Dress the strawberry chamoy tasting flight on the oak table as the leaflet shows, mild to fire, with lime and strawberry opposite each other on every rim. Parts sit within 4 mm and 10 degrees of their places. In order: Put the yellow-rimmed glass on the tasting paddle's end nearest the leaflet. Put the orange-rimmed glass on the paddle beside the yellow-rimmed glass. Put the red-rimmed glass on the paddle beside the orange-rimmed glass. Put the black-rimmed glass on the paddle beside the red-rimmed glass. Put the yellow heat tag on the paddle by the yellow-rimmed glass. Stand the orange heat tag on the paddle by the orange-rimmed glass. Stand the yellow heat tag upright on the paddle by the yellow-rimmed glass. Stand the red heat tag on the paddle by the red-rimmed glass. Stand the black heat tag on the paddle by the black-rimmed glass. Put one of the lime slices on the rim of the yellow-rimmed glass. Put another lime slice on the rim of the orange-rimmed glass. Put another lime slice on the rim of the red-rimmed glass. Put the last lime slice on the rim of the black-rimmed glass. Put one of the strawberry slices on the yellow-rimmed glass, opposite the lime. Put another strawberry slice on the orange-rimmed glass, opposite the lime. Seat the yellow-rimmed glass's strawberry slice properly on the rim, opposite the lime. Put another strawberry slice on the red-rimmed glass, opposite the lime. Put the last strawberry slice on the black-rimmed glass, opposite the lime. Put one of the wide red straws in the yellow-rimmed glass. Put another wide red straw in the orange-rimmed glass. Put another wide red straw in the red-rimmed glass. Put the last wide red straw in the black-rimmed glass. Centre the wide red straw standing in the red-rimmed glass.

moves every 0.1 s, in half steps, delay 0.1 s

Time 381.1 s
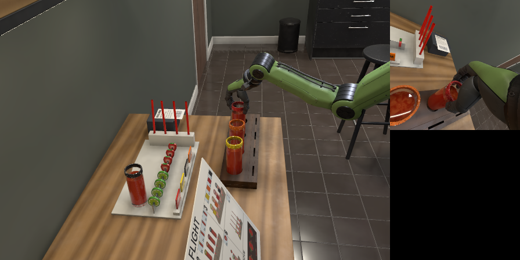C533 R530663533508599507434500575044t516516624i525575625m506575625r490543556e609636486

R499516499
R499508499
hold
R501500499
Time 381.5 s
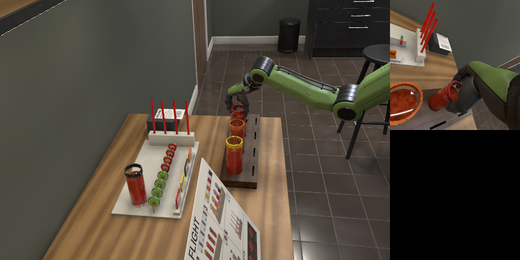C533 R530666533507599507433500575044t515516624i525575625m506575625r490543556e609636485

hold
R501502499t501516498i499492499m500492498
Rt500505500i499497500m500497500
Rt500499500i500501500m500501500
R500502500t500498500i500502500m500502500
Rt500497500i500503500m500503500
Rt500496500i500504500m500504500
Rt500493500i500509500m500508500r500498504
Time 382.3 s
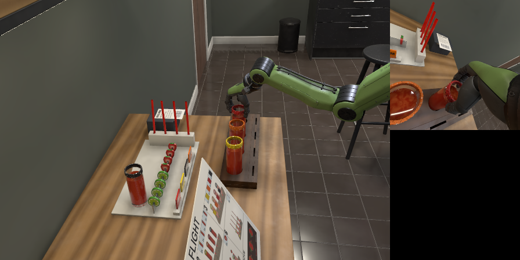C533 R530667533508599507433500575049t515513625i525577625m506578625r490543556e609636485

Rt500495500i499507500r500499505
Rt500498500r500499505
Rr500499505
R500496500r500499505
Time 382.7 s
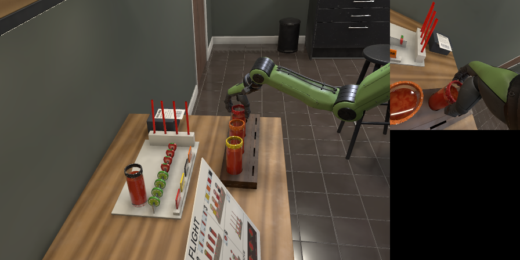C533 R530667533508599507433500575063t515507625i524585625m506585625r490542561e609636485

R500482500
R497464500501498499500
R489446502
R477438505501496499500
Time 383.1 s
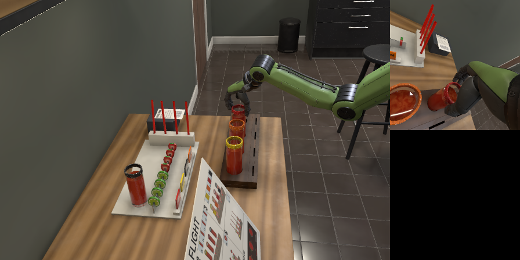C533 R530663533508599507433500574062t515508625i524585625m506585625r490541566e609636486

R450438514500492500500
R423446520500486500500
R413450521500484503500
R420454519500484503500
